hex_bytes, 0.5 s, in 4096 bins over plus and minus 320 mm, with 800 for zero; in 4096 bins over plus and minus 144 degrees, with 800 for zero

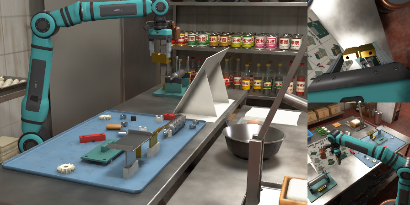R 31 261 1973, 0 100 -1, -78 0 63, 90. Base. Camera 495, 0 25 97, 100 0 0

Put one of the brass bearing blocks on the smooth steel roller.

54B82D7B980180772E467800800800
